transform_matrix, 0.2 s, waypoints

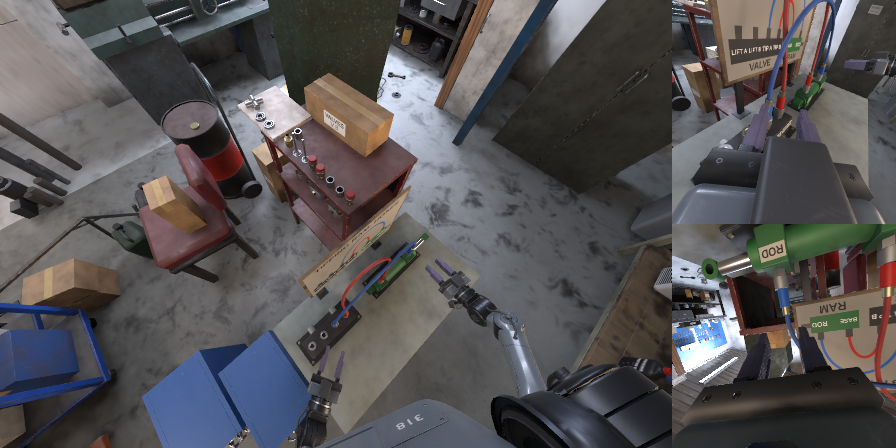R 307 -445 186, 94 21 -28, -22 98 0, 40. L 155 6 184, 79 -60 -15, -61 -80 0, 40. Base. Camera 218 -20 1027, 40 -14 -90, -33 -95 0
right matrix: -0.270 -0.220 0.937 0.307 -0.061 0.975 0.212 -0.445 -0.961 0.000 -0.277 0.186; gripper: 0.040
left matrix: 0.123 -0.606 0.786 0.155 -0.090 -0.796 -0.599 0.006 0.988 0.003 -0.153 0.184; gripper: 0.040
base: 0.000 0.000 0.000

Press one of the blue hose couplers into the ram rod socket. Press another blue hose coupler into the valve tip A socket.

right matrix: -0.264 -0.222 0.939 0.263 -0.062 0.975 0.213 -0.459 -0.962 -0.002 -0.271 0.206
left matrix: 0.126 -0.604 0.787 0.116 -0.095 -0.797 -0.596 0.009 0.987 0.001 -0.158 0.204
base: 0.000 0.000 0.001
